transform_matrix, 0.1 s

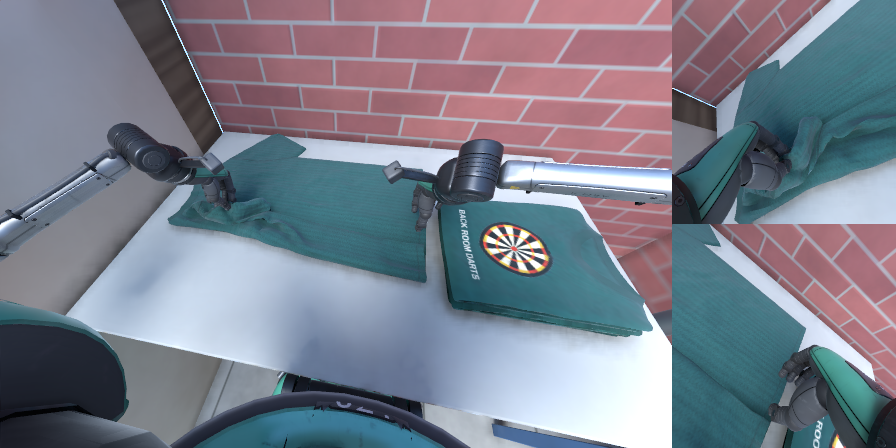R 483 -105 874, -8 1 -100, 100 -1 -8, 41, tips 15 19 124, 21 74 125, 4 75 125, -13 75 121, -28 77 109. L 452 353 865, -17 0 -99, -99 0 17, 0, tips 17 -49 121, 21 -60 127, 4 -52 124, -12 -49 122, -28 -51 109. Base. Head 10 45. Camera 140 14 1272, 59 12 -80, 17 -98 -2
right matrix: 0.009 0.997 -0.083 0.483 1.000 -0.009 0.007 -0.105 0.006 -0.083 -0.997 0.874; gripper: 0.041; thumb: 0.015 0.019 0.124; index: 0.021 0.074 0.125; middle: 0.004 0.075 0.125; ring: -0.013 0.075 0.121; little: -0.028 0.077 0.109
left matrix: -0.002 -0.985 -0.172 0.452 -1.000 0.002 0.001 0.353 -0.001 0.172 -0.985 0.865; gripper: 0.000; thumb: 0.017 -0.049 0.121; index: 0.021 -0.060 0.127; middle: 0.004 -0.052 0.124; ring: -0.012 -0.049 0.122; little: -0.028 -0.051 0.109
base: 0.000 0.000 0.000
head: 0.175 0.784

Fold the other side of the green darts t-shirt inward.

right thumb: 0.015 0.018 0.124
left matrix: -0.001 -0.985 -0.173 0.452 -1.000 0.001 0.001 0.353 -0.001 0.173 -0.985 0.862; thumb: 0.021 -0.080 0.100; index: 0.019 -0.030 0.113; middle: 0.005 -0.044 0.119
